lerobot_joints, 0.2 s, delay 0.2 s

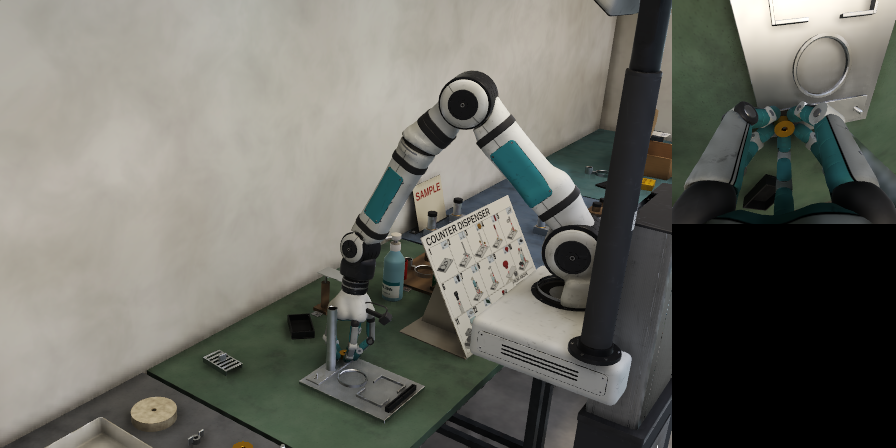R joints -15 36 119 22 24 -35, 490 160 31, 0 16 -99, 87 49 8, 25, tips 0 -21 148, 19 -6 147, 12 17 147, -12 17 148, -19 -6 148. Torso joints 716. Base. Camera -383 1390 943, 55 -75 -37, -80 -60 3
{"j1.pos": -15.4, "j2.pos": 35.7, "j3.pos": 119.1, "j4.pos": 22.3, "j5.pos": 24.3, "j6.pos": -34.7, "grip.pos": 16, "thumb_x.pos": 0.0, "thumb_y.pos": -20.8, "thumb_z.pos": 147.9, "index_x.pos": 18.8, "index_y.pos": -6.0, "index_z.pos": 146.9, "middle_x.pos": 12.1, "middle_y.pos": 16.6, "middle_z.pos": 146.9, "ring_x.pos": -11.9, "ring_y.pos": 16.7, "ring_z.pos": 147.8, "little_x.pos": -18.8, "little_y.pos": -6.4, "little_z.pos": 147.6, "t1.pos": 716.1, "forward.pos": 0.0, "left.pos": 0.0, "turn_left.pos": 0.0}

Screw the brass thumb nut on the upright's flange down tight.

{"j1.pos": -15.4, "j2.pos": 35.6, "j3.pos": 119.2, "j4.pos": 22.4, "j5.pos": 24.2, "j6.pos": -34.6, "grip.pos": 4, "thumb_x.pos": 0.0, "thumb_y.pos": -7.4, "thumb_z.pos": 140.8, "index_x.pos": 3.9, "index_y.pos": -0.8, "index_z.pos": 138.8, "middle_x.pos": 2.4, "middle_y.pos": 3.4, "middle_z.pos": 138.6, "ring_x.pos": -1.3, "ring_y.pos": 2.0, "ring_z.pos": 138.4, "little_x.pos": -2.2, "little_y.pos": -0.5, "little_z.pos": 138.3, "t1.pos": 716.1, "forward.pos": 0.1, "left.pos": -0.1, "turn_left.pos": 0.0}
